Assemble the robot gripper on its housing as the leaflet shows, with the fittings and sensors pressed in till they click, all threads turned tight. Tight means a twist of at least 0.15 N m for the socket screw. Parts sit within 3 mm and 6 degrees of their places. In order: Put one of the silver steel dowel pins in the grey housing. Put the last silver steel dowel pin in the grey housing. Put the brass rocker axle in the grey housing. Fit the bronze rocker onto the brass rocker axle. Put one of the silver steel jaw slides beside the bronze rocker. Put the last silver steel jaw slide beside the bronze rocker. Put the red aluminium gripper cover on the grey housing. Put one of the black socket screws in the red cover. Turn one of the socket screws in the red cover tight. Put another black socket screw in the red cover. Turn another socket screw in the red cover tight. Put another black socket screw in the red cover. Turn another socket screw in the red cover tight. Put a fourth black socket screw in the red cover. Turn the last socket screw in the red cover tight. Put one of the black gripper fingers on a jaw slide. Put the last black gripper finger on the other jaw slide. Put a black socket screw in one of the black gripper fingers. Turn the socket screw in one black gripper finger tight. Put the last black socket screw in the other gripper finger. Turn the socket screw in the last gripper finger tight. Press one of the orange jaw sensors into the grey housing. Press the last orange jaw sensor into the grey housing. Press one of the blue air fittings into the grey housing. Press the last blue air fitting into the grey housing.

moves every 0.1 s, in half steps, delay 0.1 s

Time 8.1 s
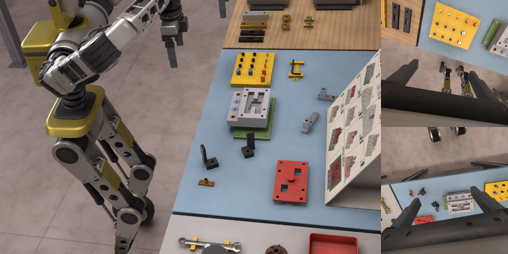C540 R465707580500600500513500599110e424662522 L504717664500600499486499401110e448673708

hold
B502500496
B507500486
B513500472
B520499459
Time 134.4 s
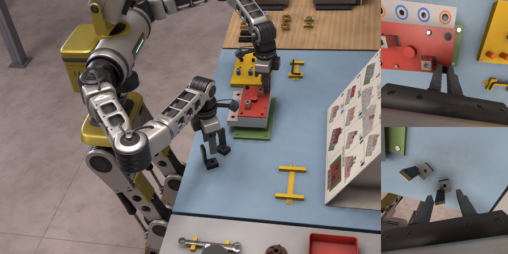C540 R483762535500600500531500405050e439706478 L533761601500600500555500584012e505695666

L500500500502620501500
L500500500502620501500
L500500500500620500500
L500500500500620500500
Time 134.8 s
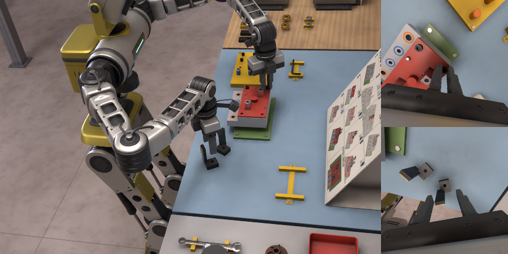C540 R483762535500600500531500405050e439706478 L533761601500600500599500510012e505697666

L500500500500620500500
L502500501501620503500
L502500501502620501500e501502498
L502500501500620500500
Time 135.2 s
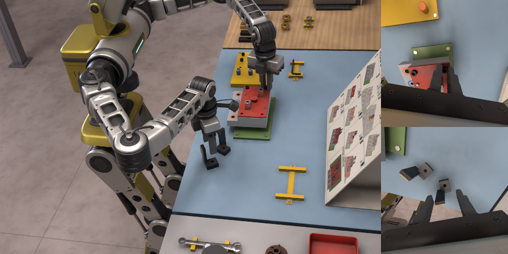C540 R483761535500600500531500405050e439706478 L533761601500600500570500429012e505698666

L502500501500620500500
L502500501500620500500
L502500501500620500500
L503500499502620501500e499496497
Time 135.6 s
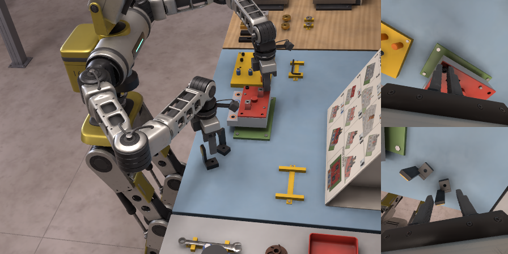C540 R483762535500600500531500405050e439706478 L533761601500600499488499401012e505700667

L503500499502616501500
L501500498500592500500
L501500498500564500510
L501500498500536500505
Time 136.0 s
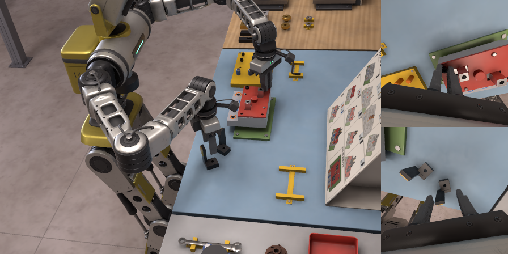C540 R483761535500600500531500405050e440707478 L533762601500600500424500435012e505700666

L500500500
hold
L500500500500490500500
L500500500500450500500
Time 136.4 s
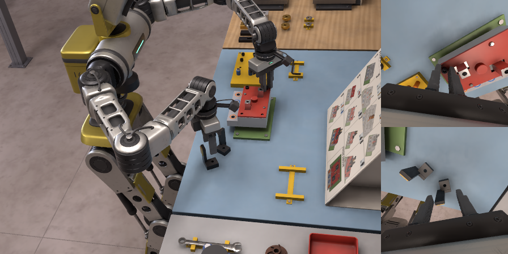C540 R483762535500600500531500405050e440707478 L533761601500600500418500443017e505700666

L500500500500406500500
L500500500501384498500
L500500500501380498500
L500500500498380499500e501488498
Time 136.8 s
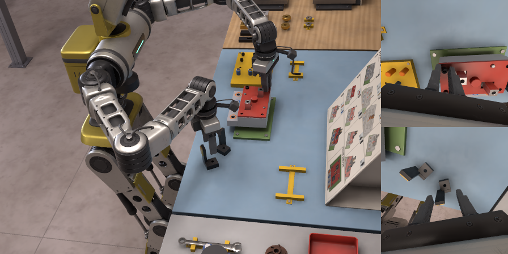C540 R483762535500600500531500405050e440707478 L533762601500600500472500404017e505699666

L500500500498380499500
L500500500500380500500
L500502500500380500500
L500500500500380500500
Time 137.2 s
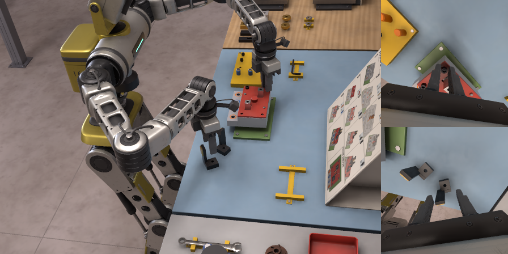C540 R483762535500600500531500405050e439706478 L533762601500600500558500418017e505698666

L499498502500380500500
L500500500501380498500
L500500500501380498500
L500500500498380499500
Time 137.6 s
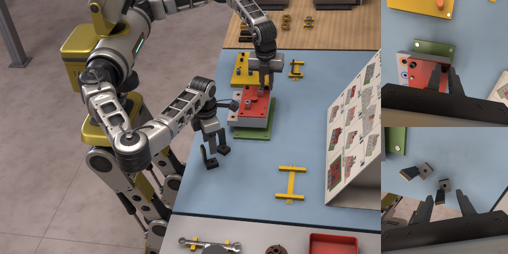C540 R483762535500600500531500405050e439706478 L533762601500600500600500494017e505697666

L500500500498380499500e499492502
L500500500500380500500
L501500498501380498500
L500500500501380498500
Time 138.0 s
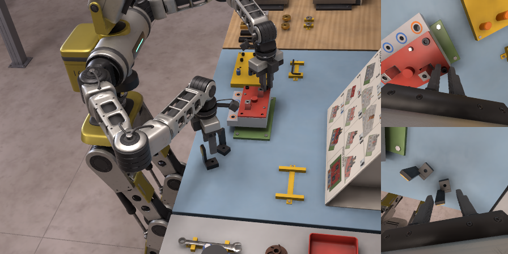C540 R483762535500600500531500405050e439706478 L533761601500600500567500574017e505696666

L500500500500380500500e499490497
L500500500500380500500
L500500500500380500500
L500498500498380499500
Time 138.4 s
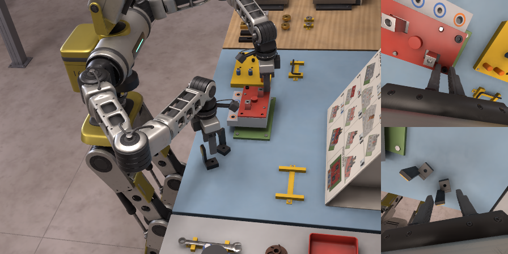C540 R483762535500600500531500405050e439706478 L533762601500600500485500599017e505694665

L500498500499380497500
L500500500500380500500e499488497
L500502500500384500500
L500500500500406500500
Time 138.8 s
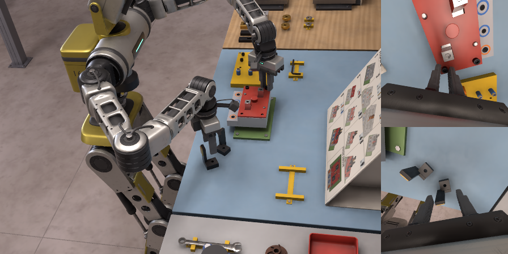C540 R483761535500600500531500405050e439706478 L534761601500600500414500550017e505692665

L498500499500436500483
L500500500500466500500
hold
hold
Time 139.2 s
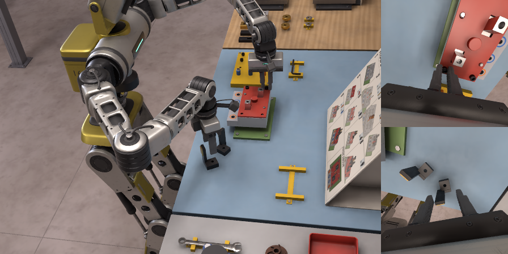C540 R483762535500600500531500405050e439706478 L533761601500600500401500511012e505692665

hold
hold
L502500501500550500500
L502500501500600500500
L502500501500618500500
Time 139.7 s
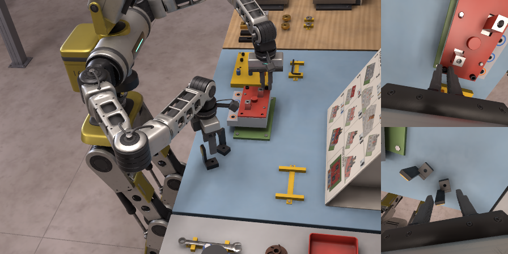C540 R483762535500600500531500405050e439706478 L533761601500600500407500536012e505693665

L500500500500618500500
L500500500500620500500
L500500500502620501500e500504500
L502500501502620501500
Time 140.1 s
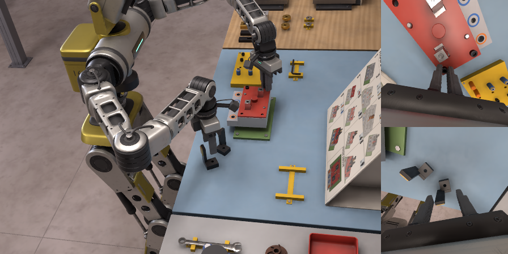C540 R483762535500600500531500405050e440706478 L533761601500600499469501595012e505695666

L502500501500620500500
L502500501500620500500
L500500500500620500500
L500500500500620500500e500500500
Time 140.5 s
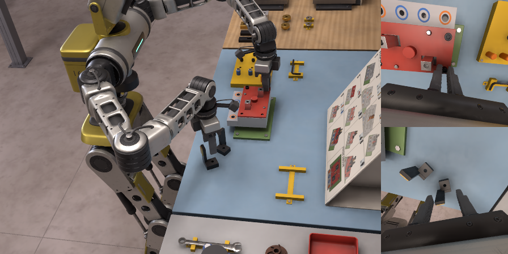C540 R483761535500600500531500405050e439706478 L533762601500600500554500584012e505696666

L500500500500620500500
L500500500500620500500
L500500500500620500500
L500500500502620501500
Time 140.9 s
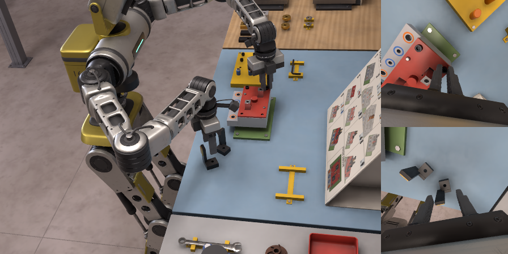C540 R483762535500600500531500405050e439706478 L533762601500600500599500510012e505697667

L500498500502620501500
L500498500500620500500
L500498500499622502500
L500500500501622503500e500500500
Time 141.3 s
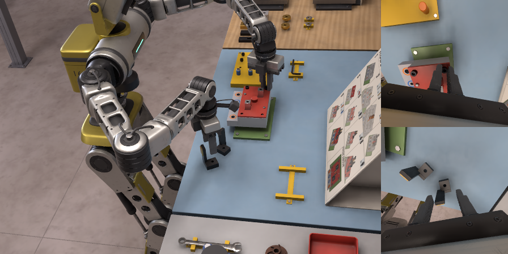C540 R483762535500600500531500405050e439706478 L533762601501600499571499429013e505699667

L501500498502620501500
L498500499500620500500
L498500499500622500500
L500500500500622500500
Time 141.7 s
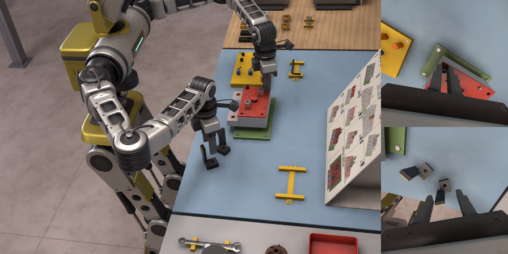C540 R483762535500600500531500405050e439706478 L533761601500600500489500401013e505699667

L500500500500616500500
L500500500500594500500
L500500500502568501500
L500500500502536501500
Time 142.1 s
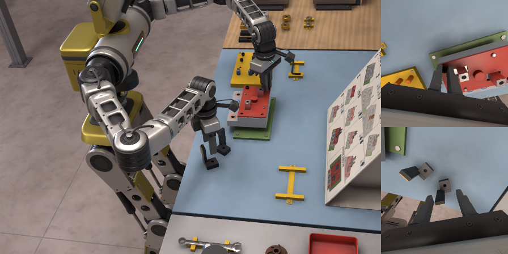C540 R483762535500600500531500405050e439706478 L533761601500600499424500435012e505700667

L500500500500512500510
L500500500500502500506
hold
hold
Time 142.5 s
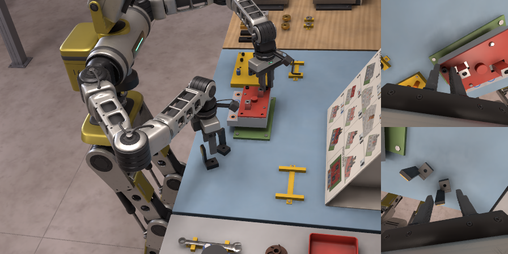C540 R483762535500600500531500405050e439706478 L533761601500600500418500443018e505700667

hold
hold
L500478500
L499454502500496500500
L498440519500478500500
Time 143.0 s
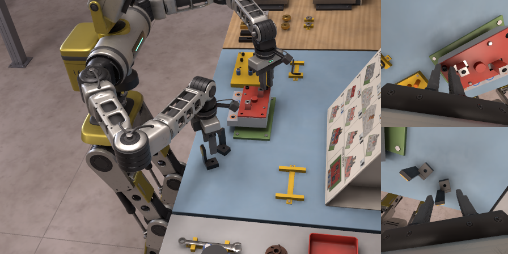C540 R483762535500600500531500405050e439706478 L533757601500600500418500443018e505698667

L496444540500456500510
L496472559500432500500
L494506574500414500500
L493522582500406500500
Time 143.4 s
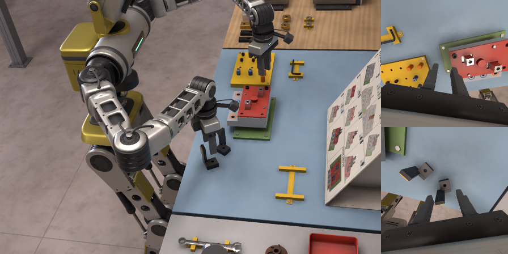C540 R483762535500600500531500405050e439706478 L532751613500600500453500412028e502695678

L493522582500404500500
L494522580500404500500e466502568
L494524580500404500500
L492522579500404500500
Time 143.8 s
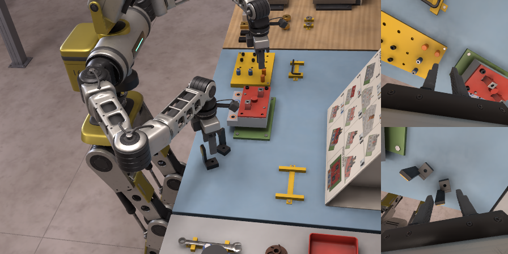C540 R483762535500600500531500405050e439706478 L531756630501600500523500403028e495697693

L491522581500406500500
L491522581500406500500
L493522582500404500500
L494522580500404500500
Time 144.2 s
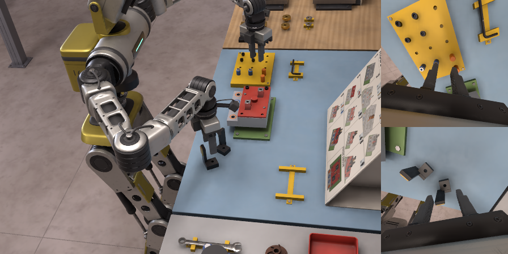C540 R483761535500600500531500405050e439706478 L529760648501600500581499441028e485700705

L494524580500406500500e452504545
L492532573500414500500
L495538561500428500500
L497538538502456501500
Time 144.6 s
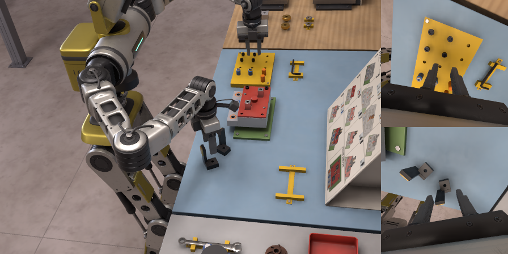C540 R483762535500600500531500405050e439706478 L528767663500600499600500501028e476701713

L498530514500482500500
L499516502
hold
hold
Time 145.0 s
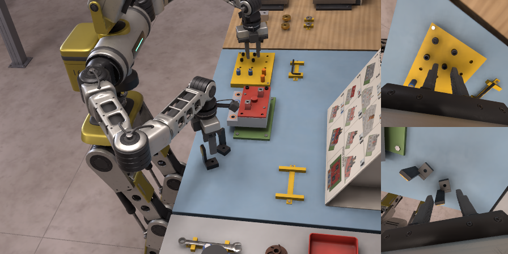C540 R483762535500600500531500405050e439706478 L528771665500600499600500509028e476703714

L500516500
L500528500
L500522500
hold
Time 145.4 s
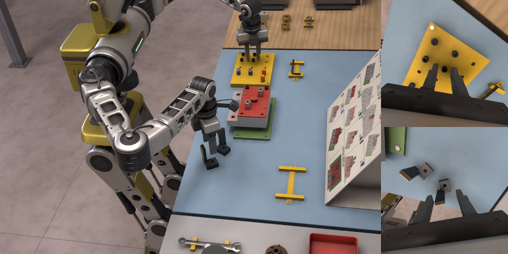C540 R483762535500600500531500405050e439706478 L528775665500600499600500509028e476704713

hold
L500500500500500500472
hold
hold
hold
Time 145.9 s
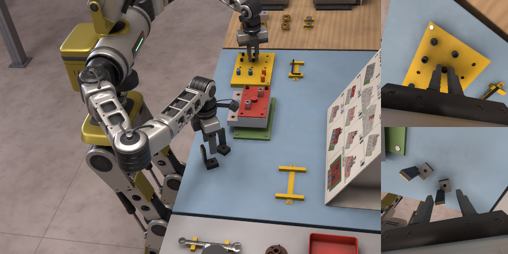C540 R483762535500600500531500405050e439706478 L528775665500600500600500509012e476704713

hold
hold
L501482498
L499462493500494500500
L495450467500472500500
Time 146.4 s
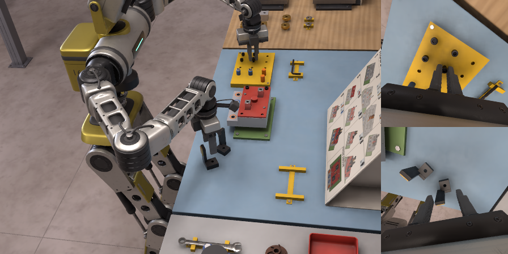C540 R483762535500600500531500405050e439706478 L528771665500600499599500510012e476703713

L489448436502448501500
L483452410502430501500
L480460395500418500500e551480452
L480466391500412500500e555476443
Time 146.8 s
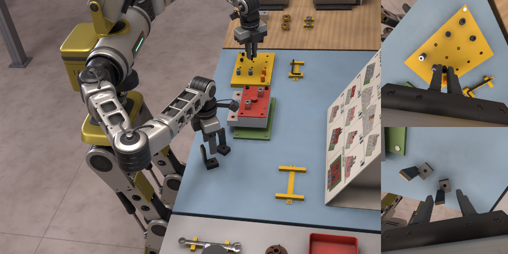C540 R483761535500600500531500405050e439705478 L524761647500600500583500556012e484700706

L480468391500410500500
L480468391500410500500
L480468391498412499500
L480470391499412497500
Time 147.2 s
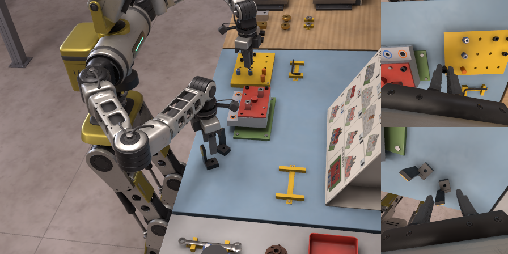C540 R483762535500600500531500405050e440706478 L520754623500600500532500595012e496695691

L480470391501410498500e541470406
L481470389500410500500
L480468391498410499500
L480468391498412499500
